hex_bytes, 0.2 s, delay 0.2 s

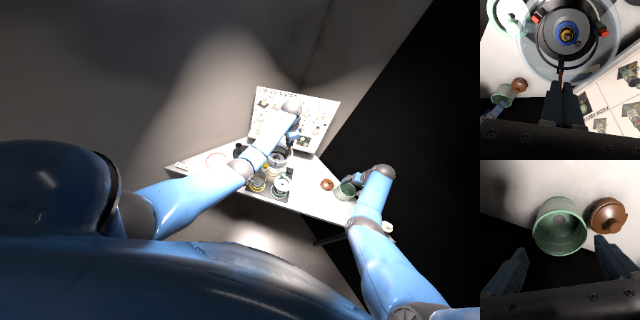R 609 796 359, 10 98 18, -88 0 48, 94. L 247 621 513, 22 97 5, -20 0 98, 5. Base. Camera 1715, 0 83 55, 100 0 0

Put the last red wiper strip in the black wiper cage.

80080080080080080000080A80783F800800800FFF800800800
